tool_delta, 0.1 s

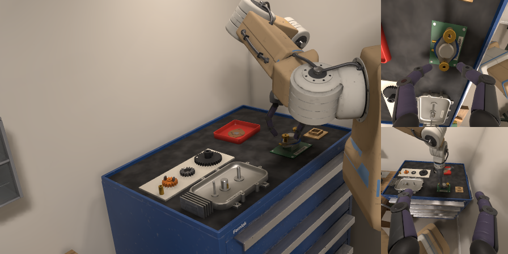R 437 310 1078, -64 50 59, 68 0 74, 126, tips 0 -74 146, 0 74 147. L 230 569 1228, 0 100 0, 84 0 -54, 50, tips 0 33 146, 0 -33 146. Base. Camera 634, -4 39 92, 100 10 0

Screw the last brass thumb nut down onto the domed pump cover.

R500500500 L499500489500500499501t500501500i500500500 B500500500
